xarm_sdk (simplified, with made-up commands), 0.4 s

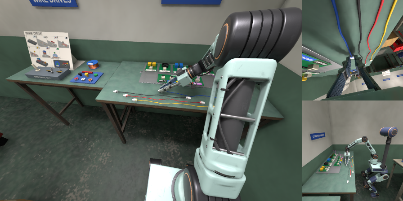R 521 150 856, -2 75 -67, -100 -3 -1, 15. Base. Camera -1 148 1287, 68 11 -73, 16 -99 0
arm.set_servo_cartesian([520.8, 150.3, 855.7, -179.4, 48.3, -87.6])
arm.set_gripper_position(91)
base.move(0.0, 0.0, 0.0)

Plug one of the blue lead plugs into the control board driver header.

arm.set_servo_cartesian([530.3, 135.2, 903.2, -151.2, 39.0, -62.4])
arm.set_gripper_position(0)
